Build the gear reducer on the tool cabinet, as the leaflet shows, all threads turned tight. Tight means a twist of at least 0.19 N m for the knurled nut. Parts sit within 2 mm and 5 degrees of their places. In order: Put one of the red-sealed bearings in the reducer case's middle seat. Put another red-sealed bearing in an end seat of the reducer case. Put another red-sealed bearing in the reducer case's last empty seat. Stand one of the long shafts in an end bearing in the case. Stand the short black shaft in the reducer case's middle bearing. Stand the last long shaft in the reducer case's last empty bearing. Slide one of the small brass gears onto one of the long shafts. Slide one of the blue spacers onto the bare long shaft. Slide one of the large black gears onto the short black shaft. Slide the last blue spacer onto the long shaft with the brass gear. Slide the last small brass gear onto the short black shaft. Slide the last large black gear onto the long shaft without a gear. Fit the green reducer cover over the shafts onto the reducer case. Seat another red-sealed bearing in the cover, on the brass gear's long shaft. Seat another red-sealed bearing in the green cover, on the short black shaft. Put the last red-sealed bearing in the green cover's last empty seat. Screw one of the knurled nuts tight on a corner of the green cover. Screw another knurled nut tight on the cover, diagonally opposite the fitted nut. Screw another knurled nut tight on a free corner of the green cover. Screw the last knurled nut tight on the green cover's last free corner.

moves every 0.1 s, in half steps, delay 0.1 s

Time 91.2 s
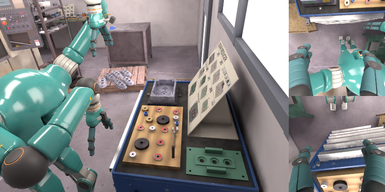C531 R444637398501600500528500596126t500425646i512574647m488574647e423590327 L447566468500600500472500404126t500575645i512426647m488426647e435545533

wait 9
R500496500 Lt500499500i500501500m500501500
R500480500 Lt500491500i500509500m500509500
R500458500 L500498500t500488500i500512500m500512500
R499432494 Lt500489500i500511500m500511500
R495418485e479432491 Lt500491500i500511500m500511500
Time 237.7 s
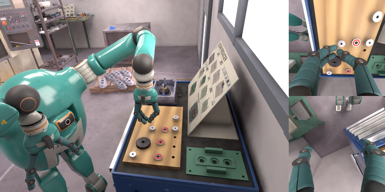C531 R423616349500600500559500581126t500425646i512574647m488574647e369577300 L493623405499600500598500479000t500508646i512493647m488490647e493562480

L488494452500498500500t500527500i500472500m500475500
L482516429t500521500m500480500
L480528428501498498500
L485522443501498498500
L491512466
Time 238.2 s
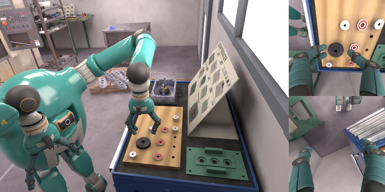C531 R423616349500600500559500581126t500425646i512574647m488574647e369577300 L489626389500600500598500480055t500537646i512465647m488465647e493562466

hold
hold
hold
hold
hold
hold
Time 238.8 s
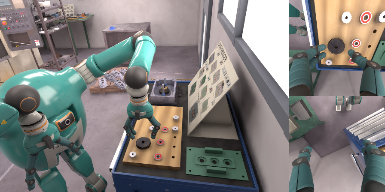C531 R423616349500600500559500581126t500425646i512574647m488574647e369577300 L488627387500600500598500481057t500538646i512464647m488464647e493562462

L500520500
L500538500
L500540500
L500530500
hold
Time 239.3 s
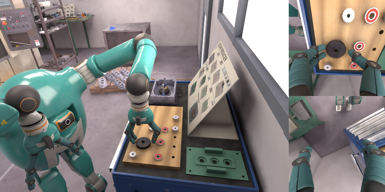C531 R423616349500600500559500581126t500425646i512574647m488574647e369577300 L488633387500600500598500481057t500538646i512464647m488464647e494565461

L500504500
L500500500
Lt500495500i500506500m500505500
hold
Lt500495500m500505500
Lt500494500i500501500m500505500
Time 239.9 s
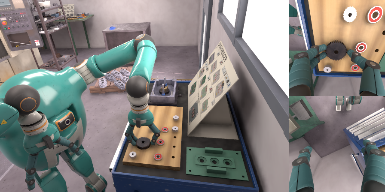C531 R423616349500600500559500581126t500425646i512574647m488574647e369577300 L488635387500600500598500481051t500535646i512467647m488467647e494566461

Lt500494500m500505500
Lt500499500i500502500m500501500
Lt500494498i500507498m500505499
Lt500488496i500512497m500510497
Lt500483495i500514497m500513497
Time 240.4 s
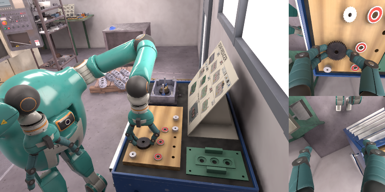C531 R423616349500600500559500581126t500425646i512574647m488574647e369577300 L488635387500600500598500481046t500532646i512469647m488469647e494566461

hold
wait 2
L501480506e497486505
L505462515e492478516
L513454542
L521460571
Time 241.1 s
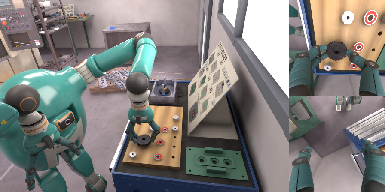C531 R423616349501600500559500581126t500425646i512574647m488574647e369577300 L489631388500600500598500481044t500531645i512470647m488470646e494563463

L527466587
L530474593
L531478596
L529478595
L529478595
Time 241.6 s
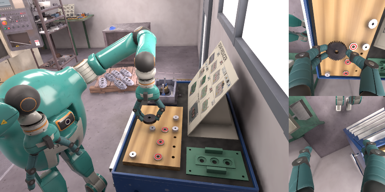C531 R423616349500600500559500581126t500425646i512574647m488574647e369577300 L496622411500600500598500481044t500531645i512470647m488470646e492563486

L529478595
L529480595
L530478593
L530478593
L530478593
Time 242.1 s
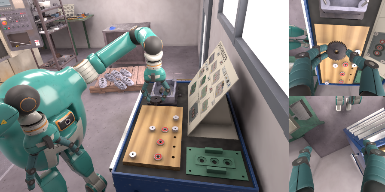C531 R423616349500600500559500581126t500425646i512574647m488574647e369577300 L504617437500600500598500481044t500531645i512470647m488470646e485567509

L530480591500498500500
L527480584
L521484566
L515490543
L507494519
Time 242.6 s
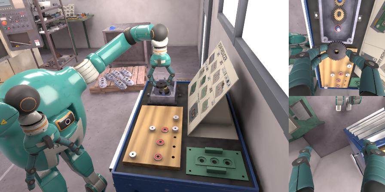C531 R423616349500600500559500581126t500425646i512574647m488574647e369577300 L512612460500600499598500481044t500531645i512470647m488470646e475571524

hold
L500498500
hold
hold
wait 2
L502506518
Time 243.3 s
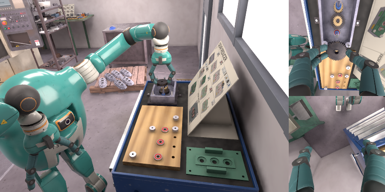C531 R423616349500600500559500581126t500425646i512574647m488574647e369577300 L513611462500600500598500482044t500531645i512470647m488470646e475571525

L507512538
L506520542
L506524535
L504522519
L501518506e500510504
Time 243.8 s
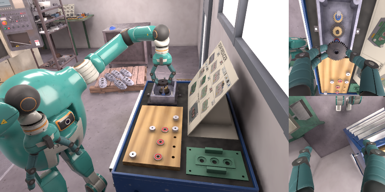C531 R423616349500600500559500581126t500425646i512574647m488574647e369577300 L514616471500600500598500482044t500531645i512470647m488470646e470573529

hold
hold
hold
hold
L500518500
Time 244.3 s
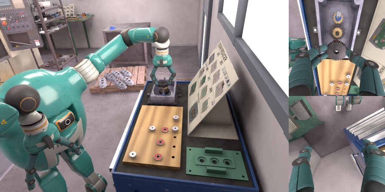C531 R423616349500600500559500581126t500425646i512574647m488574647e369577300 L514618471500600500598500482044t500531645i512470647m488470646e470575530

L500538500
L499548502
L499546502
L500536500
L500524500t500488497i500510498m500509498
